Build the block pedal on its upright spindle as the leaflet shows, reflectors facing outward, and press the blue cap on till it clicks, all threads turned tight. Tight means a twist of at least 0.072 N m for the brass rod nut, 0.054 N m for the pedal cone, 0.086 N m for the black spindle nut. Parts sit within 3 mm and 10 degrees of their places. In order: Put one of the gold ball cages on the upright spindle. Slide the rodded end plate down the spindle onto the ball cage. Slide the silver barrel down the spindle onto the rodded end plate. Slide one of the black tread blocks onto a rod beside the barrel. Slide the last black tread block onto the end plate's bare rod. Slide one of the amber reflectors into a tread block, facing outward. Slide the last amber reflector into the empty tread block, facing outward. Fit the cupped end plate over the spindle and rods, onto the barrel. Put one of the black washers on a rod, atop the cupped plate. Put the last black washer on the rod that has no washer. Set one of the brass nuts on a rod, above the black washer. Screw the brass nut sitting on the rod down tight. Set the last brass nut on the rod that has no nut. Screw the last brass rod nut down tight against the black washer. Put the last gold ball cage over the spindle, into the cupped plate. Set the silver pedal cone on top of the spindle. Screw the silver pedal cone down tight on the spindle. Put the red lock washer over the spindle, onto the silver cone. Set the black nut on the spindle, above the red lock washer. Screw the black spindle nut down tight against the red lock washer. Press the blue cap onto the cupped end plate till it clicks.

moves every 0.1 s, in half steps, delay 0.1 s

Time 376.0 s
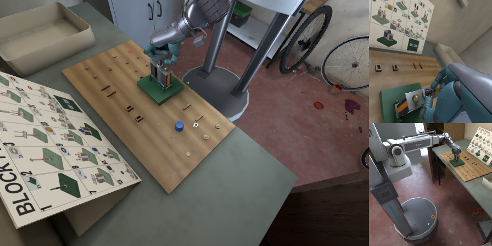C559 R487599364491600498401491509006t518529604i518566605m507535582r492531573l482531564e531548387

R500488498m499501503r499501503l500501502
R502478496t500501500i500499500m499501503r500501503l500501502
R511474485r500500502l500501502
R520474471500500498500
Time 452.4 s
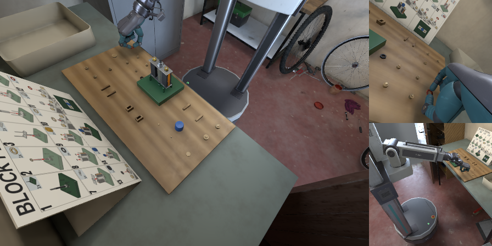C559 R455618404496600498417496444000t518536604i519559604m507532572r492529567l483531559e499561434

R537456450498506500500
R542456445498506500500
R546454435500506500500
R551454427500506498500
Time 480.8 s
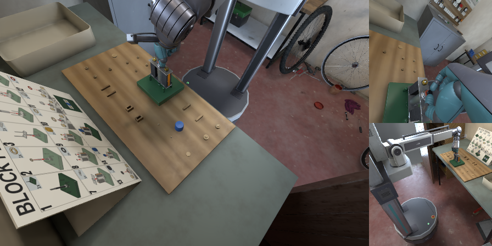C559 R487597363501600500483500599000t517535604i519560603m507532577r492529570l483531560e508545357

R498502502500470500500i499502501
R498502502498426500500
R498500504498394502500
R498498502500382502500
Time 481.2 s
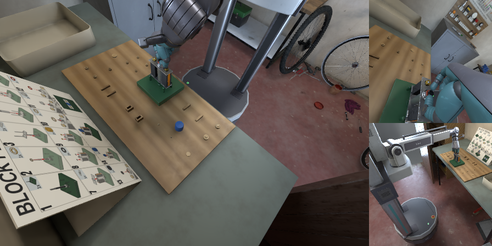C559 R487598363501600499442501581000t518534604i518562604m507532577r492529570l483531560e517545364

R498498502500382502500i500499500
R498498502498382502500
R498498502498384502500m500501503r500500502l500500502
R496498502498384502500m500502506r499502507l499501507
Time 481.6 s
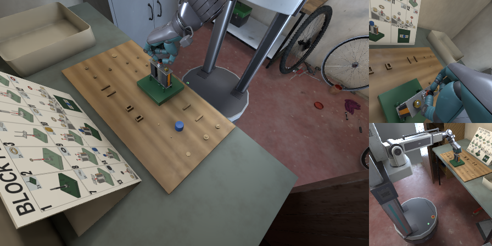C559 R487598363502600501400502509000t518534604i518561604m507532577r492529570l483531560e526544385

R496500502496386502500t500504500i500497499m499504510r499502508l499501510
R496500500496388502500t500505500i500500501
R496498500496408502500i500500501
R494496500496442502500t500501499i500498499m500501501
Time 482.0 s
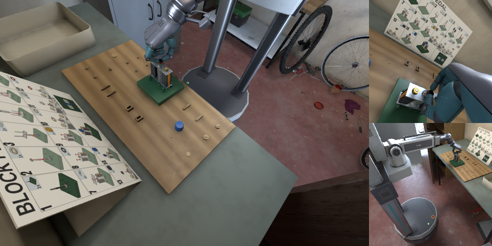C559 R486598363501600501422501438000t518536604i518561605m506536587r491531579l482532570e520544402

R494498500496472502500t500504497i501494497m500499497r500499496l500500498
Rt500502497i501496497m501498496l501499497
R498502500500518498500t501504498i501496498m500498496l501499496
R500502500500560498500t501505498i501496499m500498496r500499496l501499496
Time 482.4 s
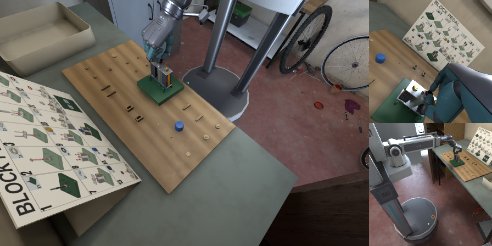C559 R486598363500600500427500432000t518536603i519558603m507534583r491530576l483531567e519544404

R502502500500592498500t500506498i500496499m500498496r500499496l501500496
R502502498500608498500t500507497i500495498m500499496r500499496l501500496
R500504498502618500500t500507496i501494497m500499496r500499496l501500497
R500504498502622500500t501508496i502493496m500499496r500499496l501500497
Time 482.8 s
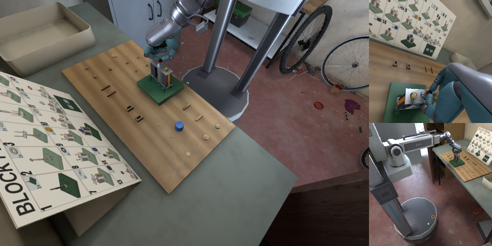C559 R487597364501600499400501499000t518537604i519558603m506533579r491529571l483531562e526544389

R500504496502622500500t501509495m500499496r500499496l501500497
R500504496502622498500m500499496r500499496
R498504496502622498500t500506497i500495498m500500498l500500499
R498504496502622498500t500502499i500499499m500500501r500500501l500500501
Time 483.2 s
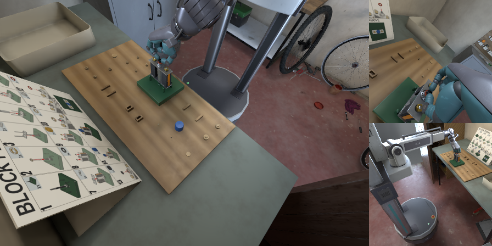C559 R487597363500600498437501577000t518537604i520558603m506532574r492528568l484531558e519544367

R498504496504610496500t500499500i499500500m500501503r500501502l500500502
R498502498504568496500i500501500
Rt500498500m500500501
R498502500t500498500i500502501
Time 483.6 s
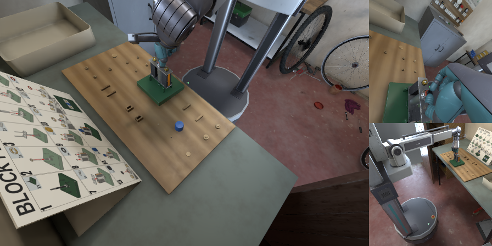C559 R487597363500600500483500599000t518536604i520559603m506532577r492529570l483531560e508545357

Rt500497500i500504501
R498502500500490500500t500499500i500503501
R498502500498448500500
R498500502498408500500i499500500m500502505r500501503l500500504
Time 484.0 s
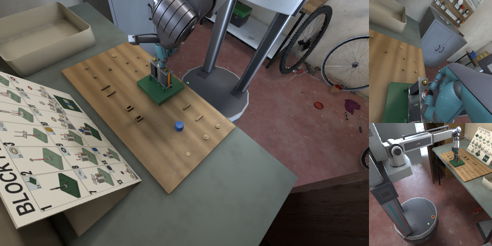C559 R487598363500600500468501595000t518534604i520562604m506532576r492529570l483531560e512545359

R500498504500388500500m500502506
R498500502500384502500r500501503l500500504
R496500502498382502500r500500502
R496498502498382502500m500501501l500500502
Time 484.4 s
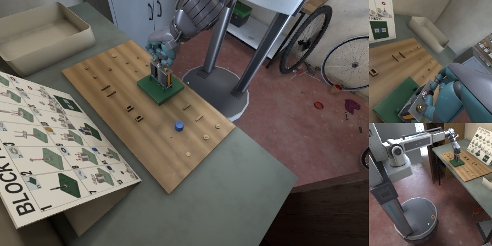C559 R487598363502600500409501541000t518534604i519562604m507534582r492530574l483530564e524545377

R498498502498382502500r500500501
R498498500498384502500t500502500i500499500m500502505r500501503l499502506
R496498502496388502500t499505500i500496500l499502506
R494498502496396502500t500505500i500500501
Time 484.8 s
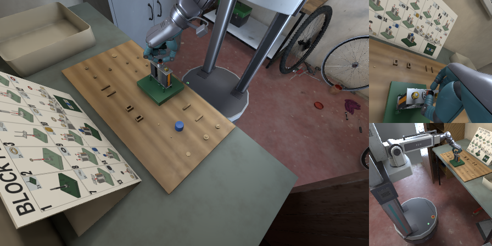C559 R487598363501600501409502459000t518535604i519561604m507535586r492531577l482532569e523544397

R494498500496426502500t500501500i500499500
R494498500496460502500t500502498i500497498m500500498r500500498l500500499
Rm500499496r500499496l501499497
R498502500498500500500t500504498i501496498m500498496l501499496
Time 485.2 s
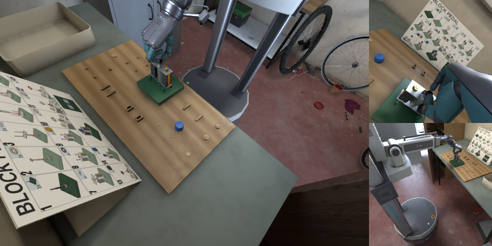C559 R486598363500600500430500429000t518536604i519559603m507536585r492531577l482532569e518544405

R500502498500536498500t500505498i500497499m500498496r500499496l501499496
R500502498500576498500m500498496r500499496l501499496
R500504498500604498500m500498496r500499496l501500496
R500504498502616500500i501496499m500499496r500499496l501500496
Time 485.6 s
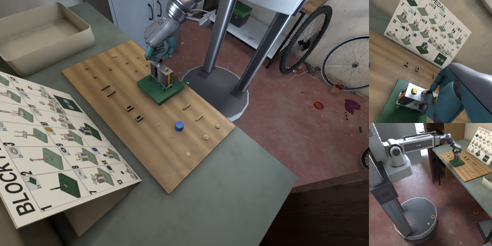C559 R486598363501600499405501468000t517537604i519558603m507533580r492529572l483531564e524544396

R500504498502620500500t501506497i501495498m500499496r500499496l501500496
R500504498502620500500m500499496r500499496l501500496
R500504496502622498500t501507496i501494497m500499496r500499496
R500504496502622498500t501508496
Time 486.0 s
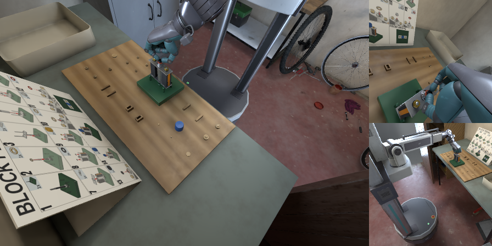C559 R487597363501600499415501552000t518537604i519558603m507532576r492528568l483531559e524544374

R498504496502622498500t500504498i500497498m500500499r500500499
R498504496502620498500t500499500i500500501m500501502r500501502l500500502
R498502496502590498500i500501500
R498502498502544498500
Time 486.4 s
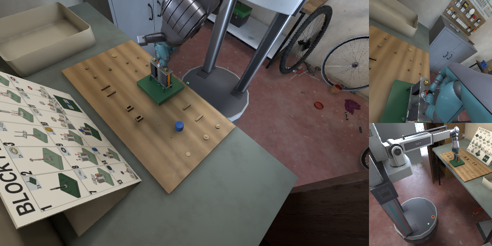C559 R487597363499600499478501598000t518536604i519559603m507532576r492529569l483531559e510545358

R498502500502512498500t500498500i500501500m500500501
Rt500498500i500502501
Rt500498500i500501501
R498502500500470498500i499502501
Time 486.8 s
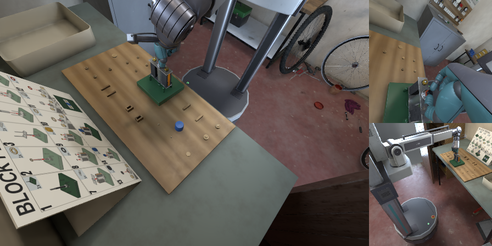C559 R487598363500600500483500599000t518534604i519560604m507532577r492529569l483531560e508545357

R498502502500424500500
R500500502500394500500
R500498502500384500500i500501500
R498500502500384502500
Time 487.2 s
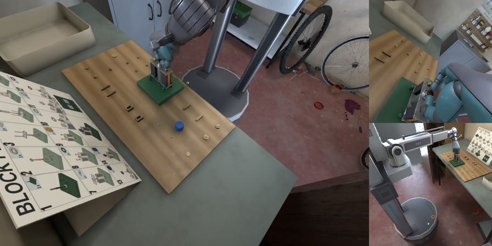C559 R487598363502600500426501568000t518534604i518562604m507532577r492529569l483531560e521545368

R498500502498380502500
R496498502498382502500i500499500
R496498502496384502500i500500501m500501503r500500503l500500503
R496498502496384502500t499504500i500497500m499504510r499502509l499502511
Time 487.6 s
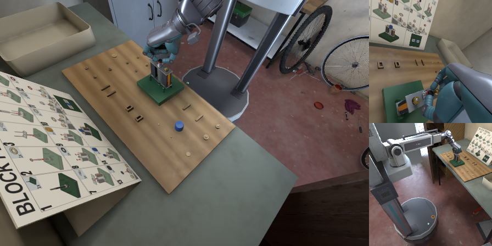C559 R486598363502600501401502488000t518534604i518562604m507533577r492529570l483531560e526544390

R496498500496390502500t500505500i501496499
R496498500496410502500i500500499
R494498500496444502500t500501499i500498499m500501502r500501501l500501502
R494498500498472500500t500504497i500496498m500499497r500499497l501500498
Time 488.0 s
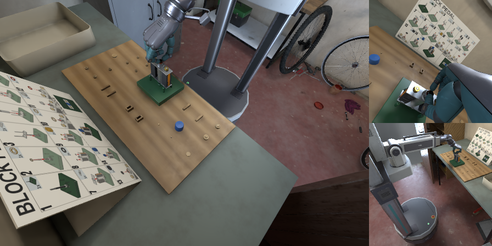C559 R486598363500600501427501431000t518536604i519561604m506536587r491531579l482532570e519544404

Rt500506496i501493497m500498496r500499496l501499496
R498502500500518500500t501504497i501496498m500498496r500499496
R500504500500560498500t501507497i501495498m500498496r500499496l501499496
R502504500500592498500t500508497m501498496r500499496l501499496
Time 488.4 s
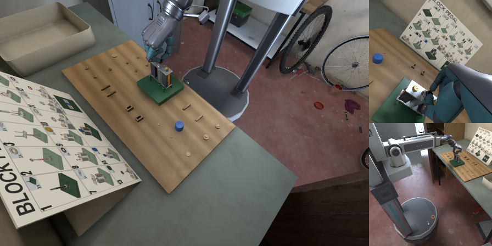C559 R486598363501600500418501443000t518536603i519558603m506534582r492530575l483531566e521544401

R502502498500610500500t500508497i501494497m501499496r500499496
R500504498502618500500t500508496i501493496m500499496r500499496l501500496
R500504498502622500500m500499496r500499496l501500496
R500504498502622500500m500499496r500499496
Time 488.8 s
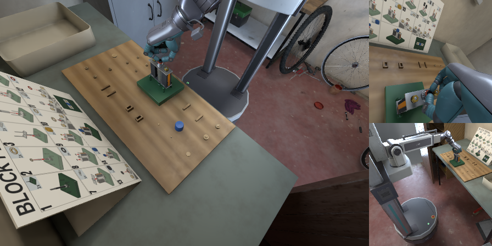C559 R487598363501600499403501522000t518537604i519558603m507533577r492529570l484531561e526544383

R500504498502620500500m500499496r500499496l500500497
R500504496502620498500t500506497i501495497l500500499
R500504496502620498500t500502499i500498499m500500501r500500501l500500501
R500504498504610498500t500499500i500501500m500501503
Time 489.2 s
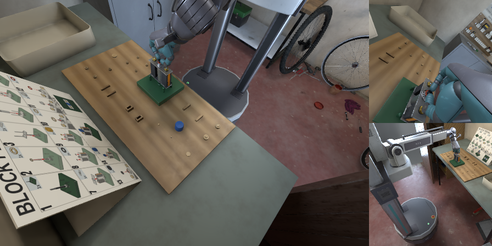C559 R487598363500600499455501589000t518537604i519558603m507532574r492528568l483531558e515544362

R498502498504566498500r500501502
R498502500502524498500t500498500
Rt500498500i500502501
Rt500497500i499503501
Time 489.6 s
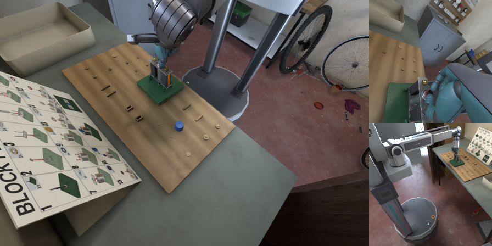C559 R487598363500600500483500599000t518535604i519559603m507533577r492529570l484531559e508545357

R498500500500490498500t500499500
R498502500498448500500i500501500r500500501l500500501
R498502500498408500500m500501503r500501503l499501504
R500500502500388500500l499501505
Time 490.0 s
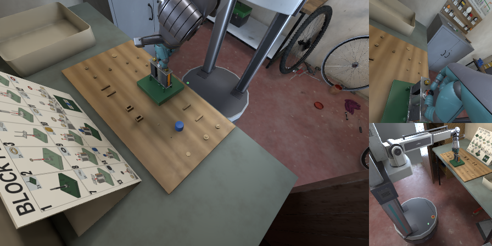C559 R487598363501600500450501587000t518534604i519562604m507533577r492529571l483531561e515545362

R498498502500384502500m500501503r500501504l499501506
R496498502498380502500i500499500m500501503l500500502
R498498502498382502500m500501503l500500502
R498498502498382502500m499501503r499501502l500500504
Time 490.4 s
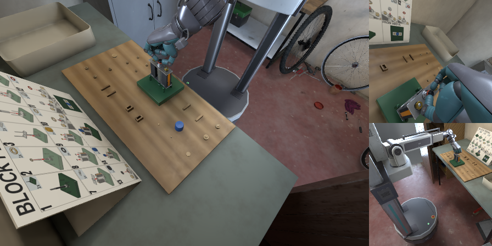C559 R487598363502600501402501520000t518534604i519561604m507534581r492530575l482531565e526545382

R496500502496384502500t500502500i500499500m499502506r499501503l500501506
R496500502496388502500t500505500i500500501
R496498500496394502500
R494496500496426502500t500501499i500498499m500501501l500501501
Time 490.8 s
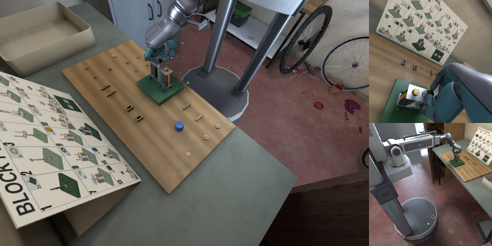C559 R487598363501600501418502443000t518536604i519562605m506536587r491531578l482532570e521544401

R492498499496460502500t500503497i500495497m500499497r500499497l501500498
R494500500498484500500t500505496i501494496m500498496r501499496l501499496
R498502500498498500500i501496498m500498496r501499496
R498502498500522498500t501507497i501495498m500498496r500499496l501499496
